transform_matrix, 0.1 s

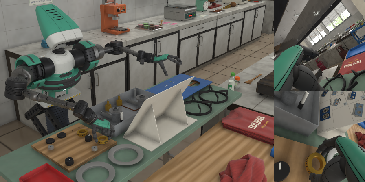R 603 -169 49, -1 0 -100, 34 94 0, 47, tips 15 15 124, 24 77 126, 6 78 125, -10 42 57, -22 42 51. L 557 495 222, 64 30 -71, -64 -30 -71, 96, tips 15 12 123, 21 -106 124, 4 -106 125, -13 -107 122, -28 -104 102. Base. Camera 1590 -1054 872, -60 70 -40, 76 65 0
right matrix: -0.940 0.342 -0.006 0.603 0.342 0.940 0.003 -0.169 0.007 0.000 -1.000 0.049; gripper: 0.047; thumb: 0.015 0.015 0.124; index: 0.024 0.077 0.126; middle: 0.006 0.078 0.125; ring: -0.010 0.042 0.057; little: -0.022 0.042 0.051
left matrix: 0.428 -0.637 0.641 0.557 -0.904 -0.304 0.301 0.495 0.003 -0.708 -0.706 0.222; gripper: 0.096; thumb: 0.015 0.012 0.123; index: 0.021 -0.106 0.124; middle: 0.004 -0.106 0.125; ring: -0.013 -0.107 0.122; little: -0.028 -0.104 0.102
base: 0.000 0.000 0.000

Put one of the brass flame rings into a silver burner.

right matrix: -0.940 0.341 -0.006 0.596 0.341 0.940 0.003 -0.144 0.007 0.001 -1.000 0.083; gripper: 0.032; thumb: 0.016 0.030 0.122; index: 0.023 0.068 0.125; middle: 0.006 0.071 0.124; ring: -0.011 0.043 0.056; little: -0.021 0.041 0.052
left matrix: 0.428 -0.637 0.641 0.556 -0.904 -0.304 0.301 0.495 0.003 -0.709 -0.706 0.222
